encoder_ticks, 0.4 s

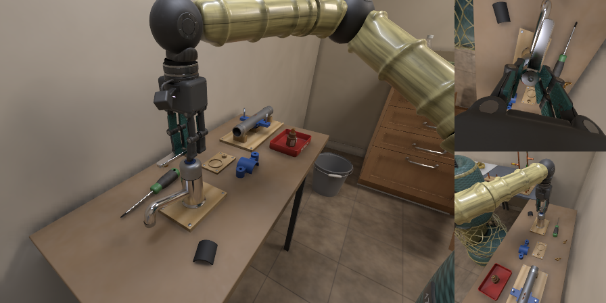R joints 121 29 77 104 -64 -87 -19, 666 -2 960, 2 -1 -100, 100 1 2, 32. Torso joints 417. Camera 351 297 1199, 49 -70 -52, -82 -58 0
3426,2379,2928,3235,1318,1055,1833,32,417

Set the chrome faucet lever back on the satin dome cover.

3424,2380,2924,3237,1315,1061,1833,0,417
